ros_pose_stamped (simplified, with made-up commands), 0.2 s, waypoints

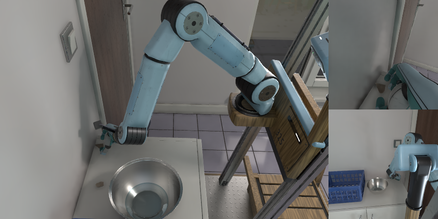R 814 89 819, 54 9 -84, 17 -99 0, 26, tips 16 18 107, 16 75 108, 6 44 74, -10 40 66, -21 39 60. Camera 553 783 1604, 2 -76 -65, -100 -4 1
pose: {position: {x: 0.8138, y: 0.0894, z: 0.8188}, orientation: {x: -0.956, y: -0.080, z: -0.282, w: 0.023}}
gripper: {position: 0.0263}
thumb: {thumb_x: 0.0159, thumb_y: 0.0183, thumb_z: 0.1069}
index: {index_x: 0.0162, index_y: 0.0755, index_z: 0.1079}
middle: {middle_x: 0.0059, middle_y: 0.0437, middle_z: 0.0743}
ring: {ring_x: -0.0097, ring_y: 0.0403, ring_z: 0.0660}
little: {little_x: -0.0214, little_y: 0.0393, little_z: 0.0599}

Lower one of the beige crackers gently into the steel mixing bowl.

pose: {position: {x: 0.8179, y: 0.0855, z: 0.8148}, orientation: {x: -0.954, y: -0.097, z: -0.281, w: 0.027}}
thumb: {thumb_x: 0.0159, thumb_y: 0.0182, thumb_z: 0.1069}
index: {index_x: 0.0159, index_y: 0.0761, index_z: 0.1086}
middle: {middle_x: 0.0060, middle_y: 0.0437, middle_z: 0.0748}
ring: {ring_x: -0.0098, ring_y: 0.0404, ring_z: 0.0662}
little: {little_x: -0.0215, little_y: 0.0395, little_z: 0.0600}
